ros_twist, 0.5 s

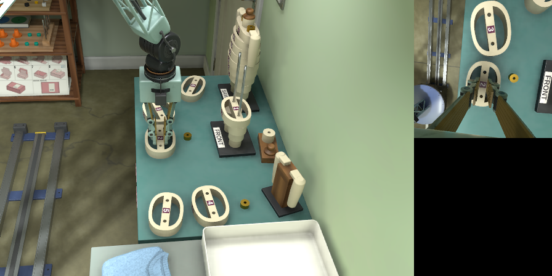R 823 6 36, 0 0 -100, 76 -65 0, 21. Base. Camera 86 -809 1010, 57 48 -66, 68 -73 7

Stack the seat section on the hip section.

twist: {linear: {x: -0.011, y: 0.008, z: 0.082}, angular: {x: 0.00, y: 0.00, z: 0.00}}
gripper: {position: 0.010}
cmd_vel: {linear: {x: 0.000, y: 0.000}, angular: {z: 0.000}}
